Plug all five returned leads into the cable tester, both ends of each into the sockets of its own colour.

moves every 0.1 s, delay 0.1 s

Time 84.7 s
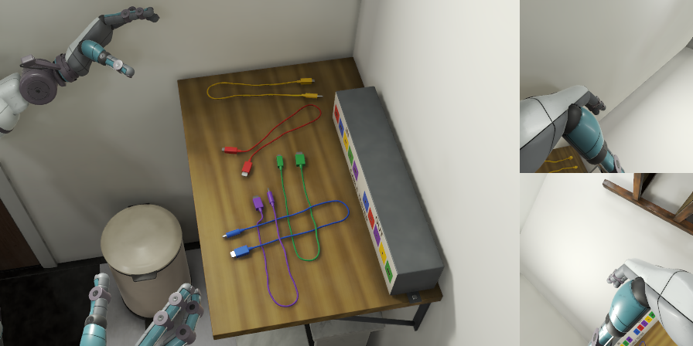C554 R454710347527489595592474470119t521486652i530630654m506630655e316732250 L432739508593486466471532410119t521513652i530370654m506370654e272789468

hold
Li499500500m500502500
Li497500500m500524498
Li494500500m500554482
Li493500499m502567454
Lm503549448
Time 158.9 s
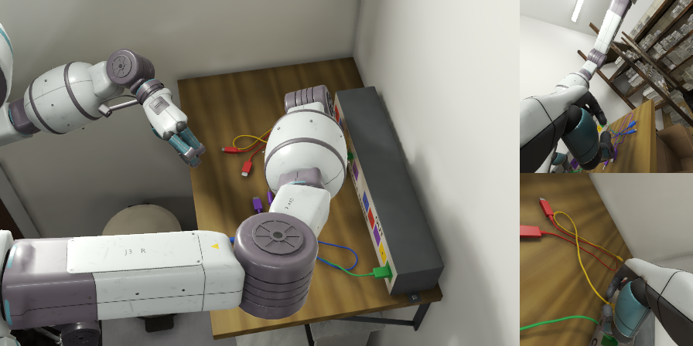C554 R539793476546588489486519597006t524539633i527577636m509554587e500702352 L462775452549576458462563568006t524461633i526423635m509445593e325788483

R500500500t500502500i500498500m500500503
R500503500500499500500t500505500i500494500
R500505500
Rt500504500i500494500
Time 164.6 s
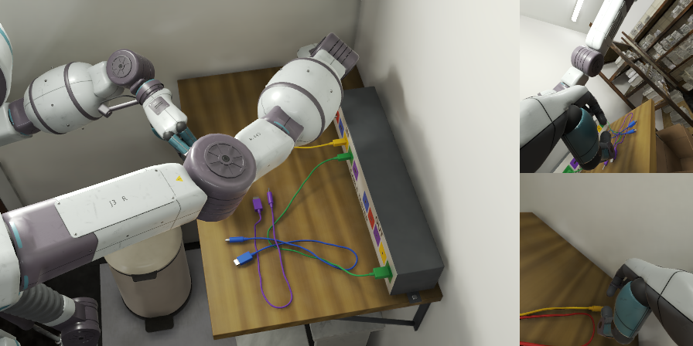C554 R533795523511599506481496598011t524536633i526580635m509554592e478718401 L462775452549576458462563568006t524461633i526423635m509445593e325787483

R497515499
R499511500
R499508500
R499504502
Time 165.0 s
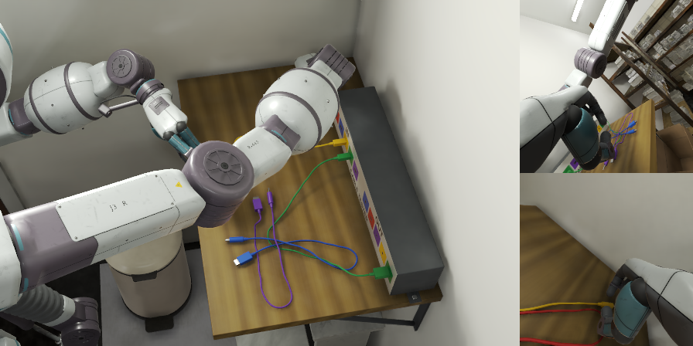C554 R531801522511599506481496598011t524536633i526580635m509554592e476722401 L462775452549576458462563568006t524461633i526423635m509445593e325787483

R497502504
R495500505
R496500505
R499503502
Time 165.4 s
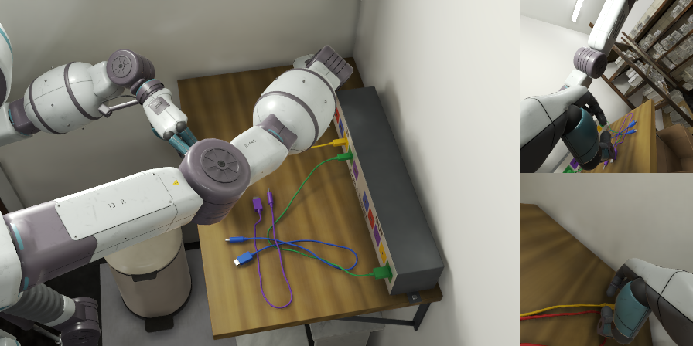C554 R530803523511599506481496598011t524536633i526580635m509554592e475722403 L462775452549576458462563568006t524461633i526423635m509445593e325787483

R501507499
hold
hold
Rt500499501
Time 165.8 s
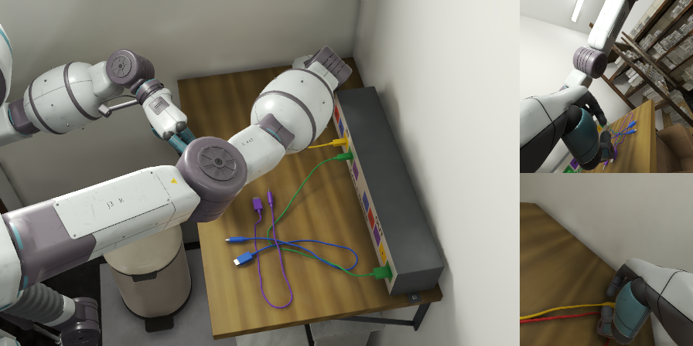C554 R530804523511599506481496598010t524537633i526580635m509554592e474723404 L462775452549576458462563568006t524461633i526423635m509445593e325787483

hold
Rt500498501
hold
Rt500500501i500499500
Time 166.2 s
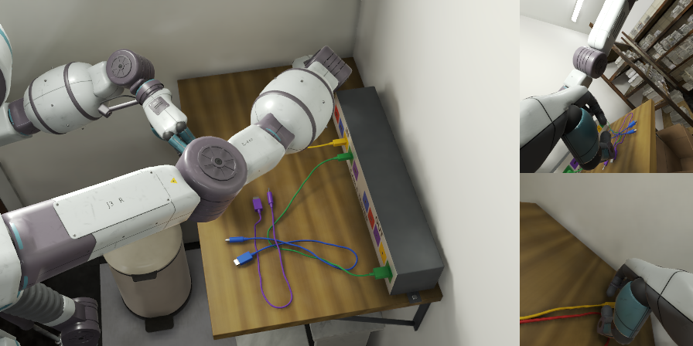C554 R530804524511599506481496598010t524537633i526580635m509554592e474723405 L462775452549576458462563568006t524461633i526423635m509445593e325787483

R503501500t500504501i500495500
R504500501
R503501502i501495500
R501503501t500502500i501495500
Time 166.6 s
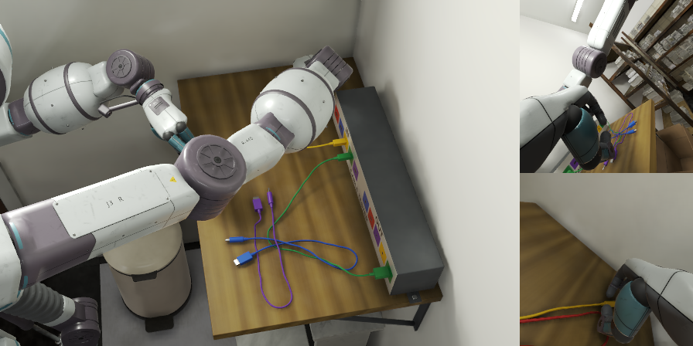C554 R531804523511599506481496598006t525539633i526577635m509554592e473722406 L462775452549576458462563568006t524461633i526423635m509445593e325787483

R501503501t499502500i500495500
Rt499498500i500495500
Ri500495500
Ri501495500
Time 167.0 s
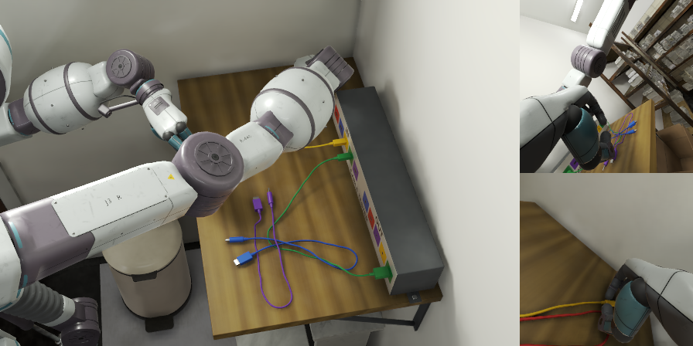C554 R531804524511599506481496598002t524540633i527571635m509554592e472722407 L462775452549576458462563568006t524461633i526423635m509445593e325787483

Rt500498501i501495500
R500501499t500504500i500498499
R496494497t501508498i501495497m500500496
R490486494t501511497i501493496e524497470
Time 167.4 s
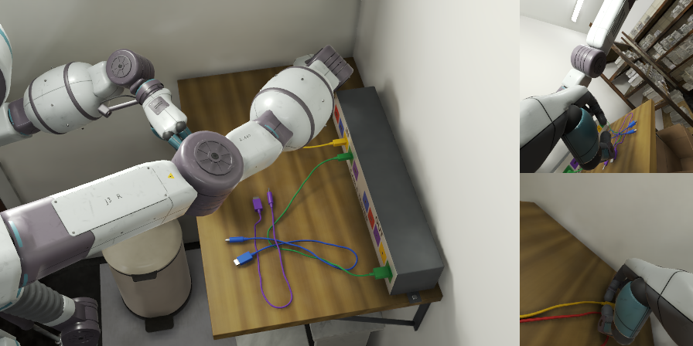C554 R531804524511599506481496598001t524539633i528567636m509554592e472722407 L461775452549576458462563568006t524461633i526423635m509445593e325787483

R485476490500500500500m500500496e531491461
R483471483t501509497m500500496e531486458
R483468473499501501500i502492495m500500496e532482452
R485467464498502501500m500500496e532478447
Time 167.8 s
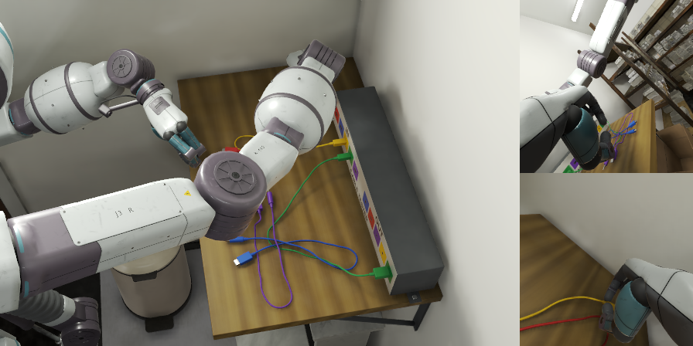C554 R525794519512599506481497598000t524542633i527567636m509555587e487717386 L462775452550576458462563568006t524461633i526423635m509445593e325788483

R489474455498502502500m500500496e529481445
R493481450498502502500e524484445
R499485447497502502500m500500496e519486446
R503490446e515488448
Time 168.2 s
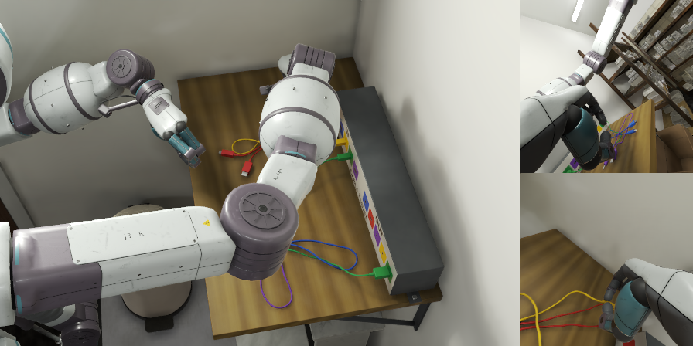C554 R520784503511599503485499599000t524543633i528567636m509555583e495711369 L462775452550576458462563568006t524461633i526423635m509445593e325788483

R506493445497501502500
R508494445497502501500m500501498
R509495446497502501500
R511497446497502501500e504492453
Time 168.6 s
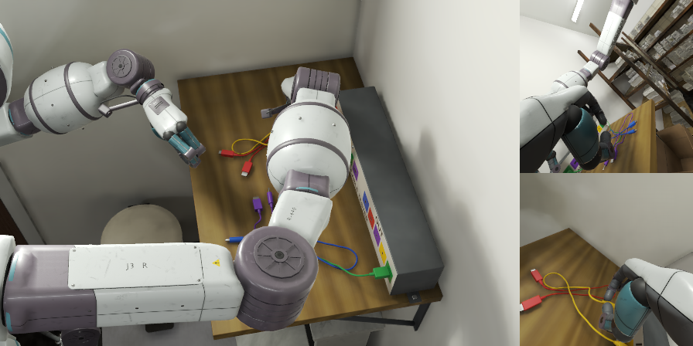C554 R521781481511599500487502599000t524543633i528567636m509555580e500706347 L462775452550576458462563568006t524461633i526423635m509445593e325788483

R512498446497502502500e502491454
R512498446497502502500e500493454
R512499446497502501500e497495455
R513500447497502501500e495495456
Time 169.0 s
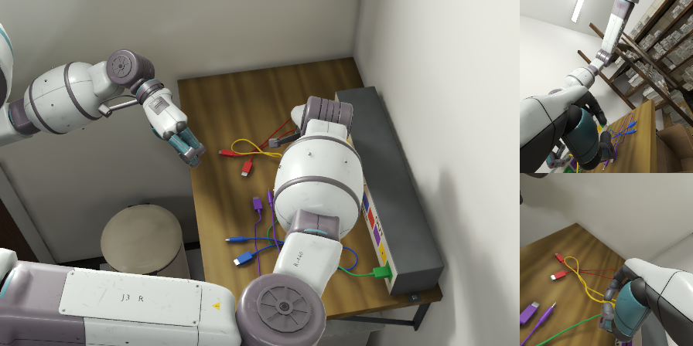C554 R525780458509600496490505599000t524543633i528567636m509556578e500704327 L462775452550576458462563568006t524461633i526423635m509445593e325788483

R514500447498502501500e494495458
R514503447497502501500e493497459
R516504448497502501500e492497462
R518505450497502501500e490498465
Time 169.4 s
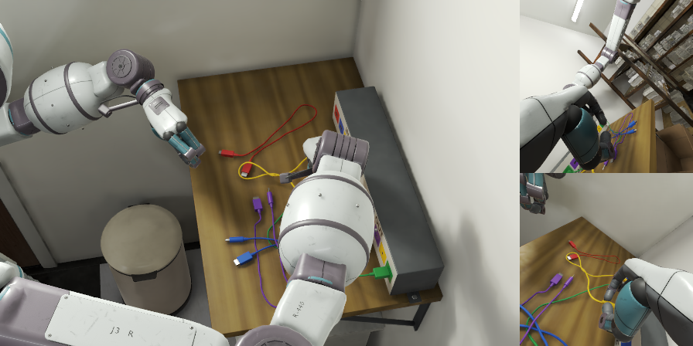C554 R531780433508599493493508599000t524543633i528567636m509556578e496702305 L462775452549576458462563568006t524461633i526423635m509445593e325788483

R519509451498502501500e490500468
R521512453498502501500e490502472
R522516459498501501500
R522516467
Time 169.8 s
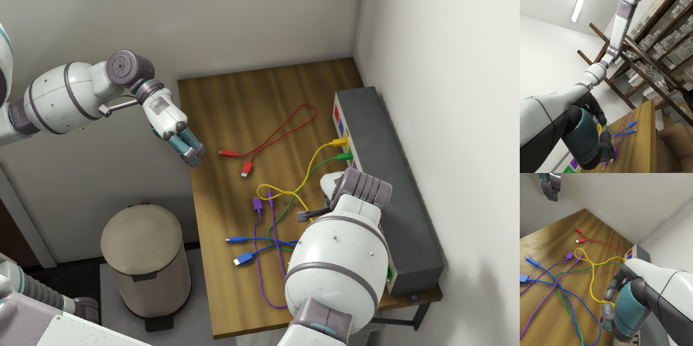C554 R537783415507599490496510599000t524543633i528567636m509556578e492702295 L462776452549576458462563568006t524461633i526423635m509445593e325788483

R519518476
R517516484
R514513491
R510510495
